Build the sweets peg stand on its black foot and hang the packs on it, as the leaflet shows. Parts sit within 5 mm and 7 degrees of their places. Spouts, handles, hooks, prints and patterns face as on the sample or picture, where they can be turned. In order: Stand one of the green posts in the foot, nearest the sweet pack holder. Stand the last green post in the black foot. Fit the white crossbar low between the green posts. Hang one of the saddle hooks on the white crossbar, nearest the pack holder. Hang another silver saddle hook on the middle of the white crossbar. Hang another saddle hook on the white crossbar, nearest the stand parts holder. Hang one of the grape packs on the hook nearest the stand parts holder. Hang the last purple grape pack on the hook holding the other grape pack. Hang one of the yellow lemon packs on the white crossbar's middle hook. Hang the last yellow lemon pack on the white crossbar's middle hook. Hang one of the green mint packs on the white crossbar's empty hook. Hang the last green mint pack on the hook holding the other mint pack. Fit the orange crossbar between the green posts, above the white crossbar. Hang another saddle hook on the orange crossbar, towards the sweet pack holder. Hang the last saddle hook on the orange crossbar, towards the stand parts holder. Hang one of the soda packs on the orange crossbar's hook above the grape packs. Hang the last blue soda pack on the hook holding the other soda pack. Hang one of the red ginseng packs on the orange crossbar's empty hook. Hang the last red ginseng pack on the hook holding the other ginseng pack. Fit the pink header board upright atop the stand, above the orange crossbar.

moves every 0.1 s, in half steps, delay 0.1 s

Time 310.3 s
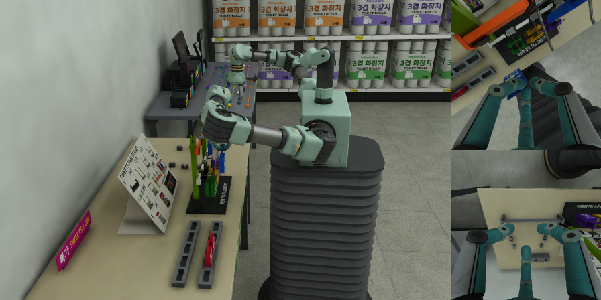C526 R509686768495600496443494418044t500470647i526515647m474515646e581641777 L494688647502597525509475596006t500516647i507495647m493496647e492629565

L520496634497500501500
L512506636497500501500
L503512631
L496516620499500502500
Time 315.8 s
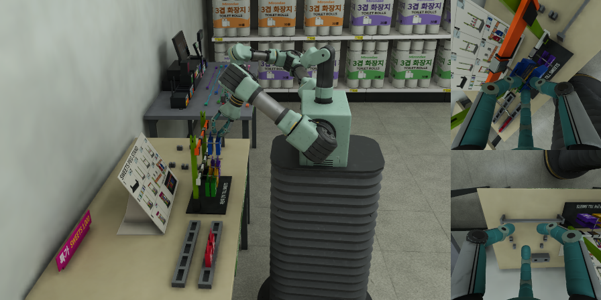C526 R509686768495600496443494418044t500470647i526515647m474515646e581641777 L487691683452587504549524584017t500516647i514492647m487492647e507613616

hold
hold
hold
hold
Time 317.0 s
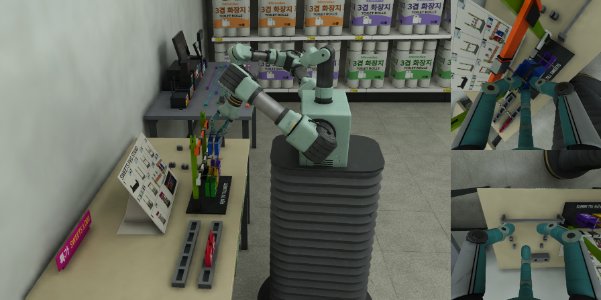C526 R509686768495600496443494418044t500470647i526515647m474515646e581641777 L486691683452587503549524584017t500516647i514492647m487492647e507613616

hold
L508492498500500500500
L520484493
L533466487501498498500
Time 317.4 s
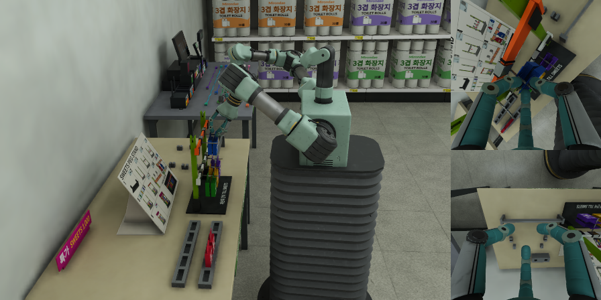C526 R509686768495600496443494418044t500470647i526515647m474515646e581641777 L486690684451587503549524583017t500516647i514492647m487492647e507612616

L537454473502498497500
L533458443504496493500
L524472410507492488500
L513490381509490484500
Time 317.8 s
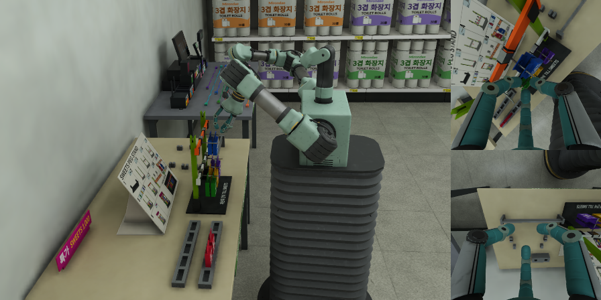C526 R509686768495600496443494418044t500470647i526515647m474515646e581641777 L492684677454589504548521585017t500516647i514492647m487492647e508607609

L506500365511488481500
L502512360511488481500
L500520359511488481500
L497528362511488481500
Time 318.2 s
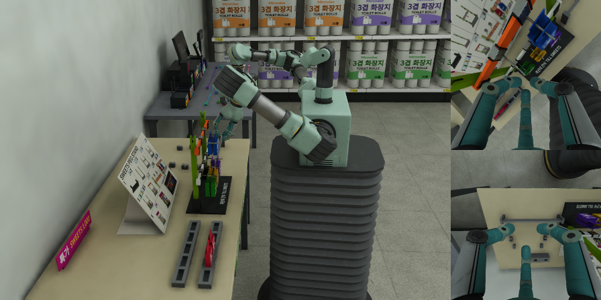C526 R509686768495600496443494418044t500470647i526515647m474515646e581641777 L493685657462592507545512589017t500516647i514492647m487492647e503607591

L493534364511488481500
L487542366511486481500
L485548366511486481500
L482552367510488483500
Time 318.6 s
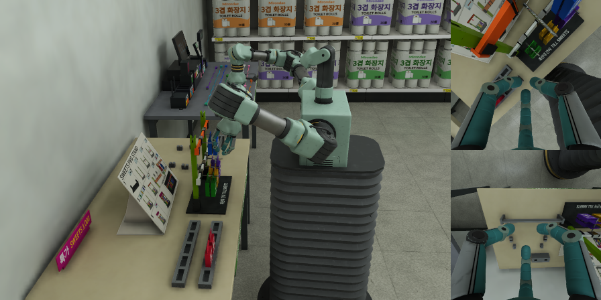C526 R509686768495600496443494418044t500470647i526515647m474515646e581641777 L491693632473595512538500592017t500516647i514492647m487492647e500617558

L481556369510488483500
L481558373510488483500
L480560375510488483500
L479562377510490483500
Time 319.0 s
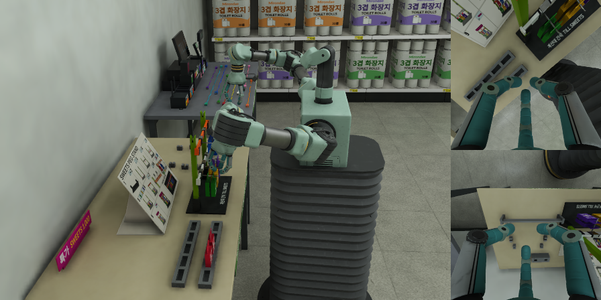C526 R509686768495600496443494418044t500470647i526515647m474515646e581641777 L488703611481597516531490594017t500516647i514492647m487492647e505630533

L477562376510490483500
L478564374510488483500
L478564374509488484500e575564407
L478564374509488484500
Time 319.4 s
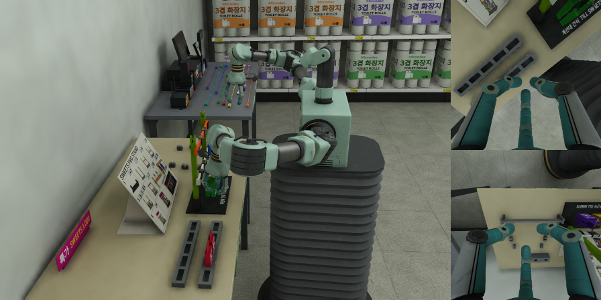C526 R509686768495600496443494418044t500470647i526515647m474515646e581641777 L485713591490597521524481595017t500516647i514492647m487492647e517643514

L480562375509490484500
L480560375509490484500
L482558374509490484500
L485552383508490486500
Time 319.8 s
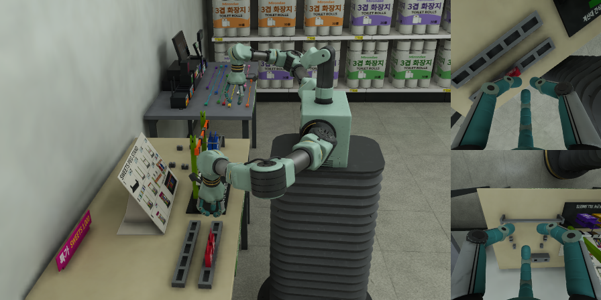C526 R509686768495600496443494418044t500470647i526515647m474515646e581641777 L482724570498596527516474595017t500516647i514492647m487492647e529652503

L488546394507492488500
L491534419505494491500
L495522444504496493500
L498510471
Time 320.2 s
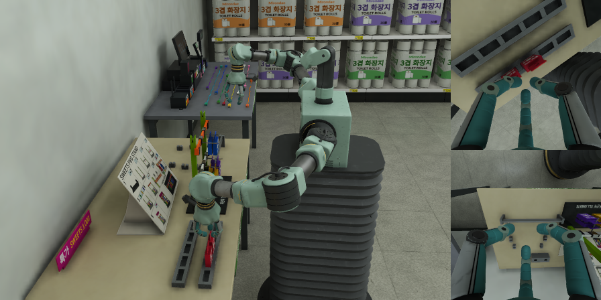C526 R509686768495600496443494418044t500470647i526515647m474515646e581641777 L480731555502595531510469595017t500516647i514492647m487492647e536657499

hold
hold
hold
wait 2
L502496501
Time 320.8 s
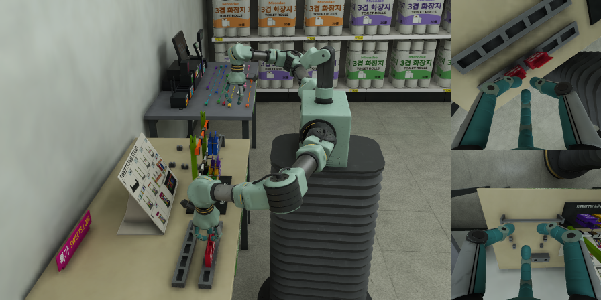C526 R509686768495600496443494418044t500470647i526515647m474515646e581641777 L480731554503595531510469595017t500516647i514492647m487492647e536657499

L501496503
hold
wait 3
L501506503
L500514507500498500500
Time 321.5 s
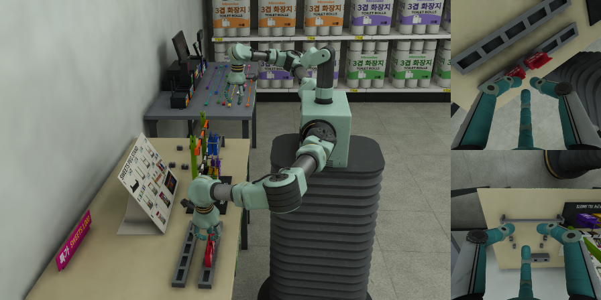C526 R509686768495600496443494418044t500470647i526515647m474515646e581641777 L480731554503595531510469595017t500516647i514492647m487492647e536657499

L498526511
L497532512
L499534509
L500528504
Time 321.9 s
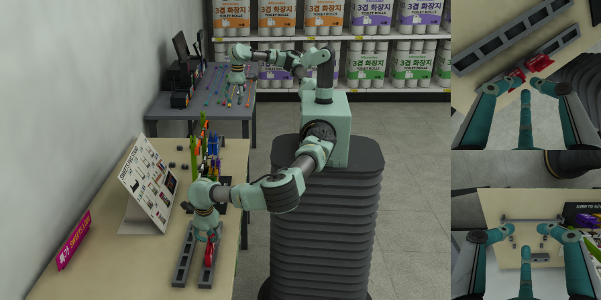C526 R509686768495600496443494418044t500470647i526515647m474515646e581641777 L479736556503595531509469595017t500516647i514492647m487492647e533658501

L502516501
hold
hold
hold
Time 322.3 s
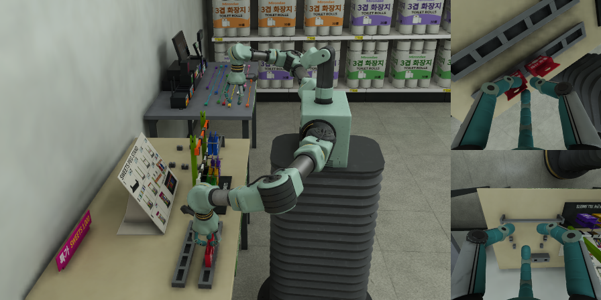C526 R509686768495600496443494418044t500470647i526515647m474515646e581641777 L479739556503595531509469595017t500516647i514492647m487492647e533659501

Li497502500m503502500
hold
Li497502500m503502500
Li497502500m503502500
Li497502500m503502500
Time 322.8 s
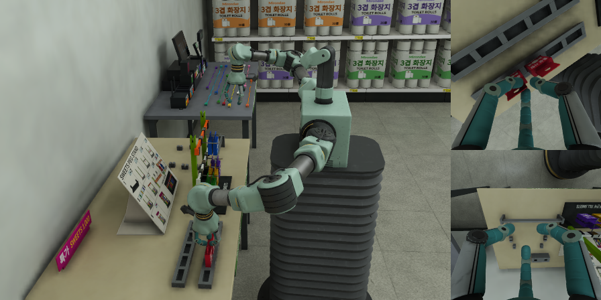C526 R509686768495600496443494418044t500470647i526515647m474515646e581641777 L479739556503595531509469595012t500516647i511493647m489493647e533659501

Li496502500m503502500
Li497502499
Lm502501499
Li498501499m502501499
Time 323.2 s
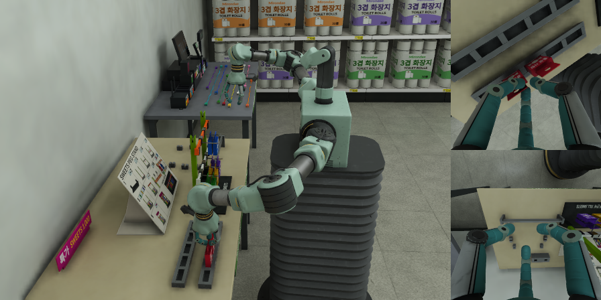C526 R509686768495600496443494418044t500470647i526515647m474515646e581641777 L479739556503595531509469595008t500516647i508495647m492495647e533659501

Li497501499m503502498
Li496501498m504502498
Li495501498
Li494501498m505501498
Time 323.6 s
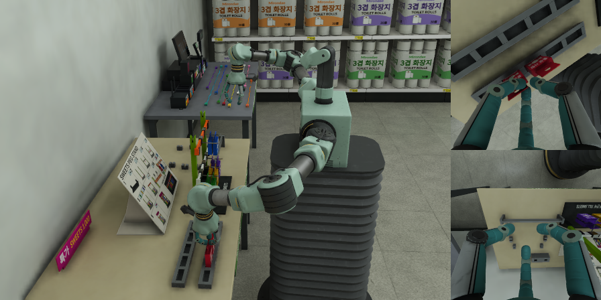C526 R509686768495600496443494418044t500470647i526515647m474515646e581641777 L479739556503595531509469595006t500516647i507496647m492496647e533659501

hold
L503492499i494500498m506500498
L503482499
L497468501
